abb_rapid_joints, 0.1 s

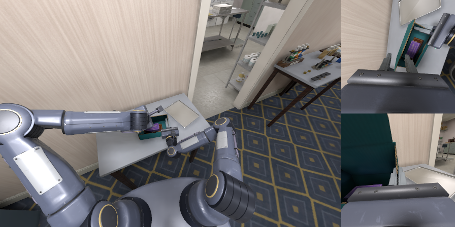R joints 34 96 33 109 -35 -96 119, 550 -95 99, 100 -1 9, 0 -100 0, 2. L joints 13 47 59 119 73 -62 24, 494 23 247, 67 -11 -73, -73 -25 -64, 38. Torso joints 576. Base. Head -12 50. Camera 48 -15 785, 62 -13 -77, -20 -98 0
T_ROB_R: MoveAbsJ [33.5,95.5,32.9,108.7,-35.1,-95.5,119.4], vmax, fine, tool0;
T_ROB_R: g_MoveTo 1.9;
T_ROB_L: MoveAbsJ [13.5,46.5,58.7,118.9,72.8,-62.1,24.2], vmax, fine, tool0;
T_ROB_L: g_MoveTo 37.9;
Set_torso [576.4];
Set_base [0.0,0.0,0.0];
Set_head [-11.6,50.3];

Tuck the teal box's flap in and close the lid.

T_ROB_R: MoveAbsJ [33.6,95.4,33.1,109.0,-34.6,-95.2,119.4], vmax, fine, tool0;
T_ROB_R: g_MoveTo 0.0;
T_ROB_L: MoveAbsJ [8.7,47.2,57.9,110.3,83.6,-65.5,7.9], vmax, fine, tool0;
Set_base [-0.2,0.1,0.0];
